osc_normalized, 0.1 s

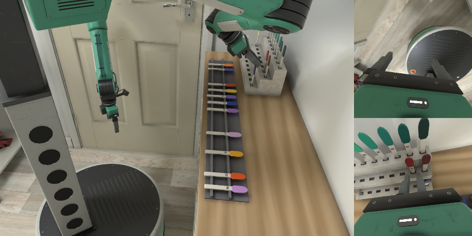R 628 -170 943, 60 -41 -68, -57 -82 0, 19. L 175 253 526, 0 0 -100, -2 -100 0, 110. Camera -77 -839 1412, 39 68 -62, 88 -48 1

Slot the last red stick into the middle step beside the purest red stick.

[-0.047, 0.037, 0.017, 0.064, 0.097, 0.000, 0.66, 0.000, 0.000, 0.000, 0.000, 0.000, 0.000, -1.00]
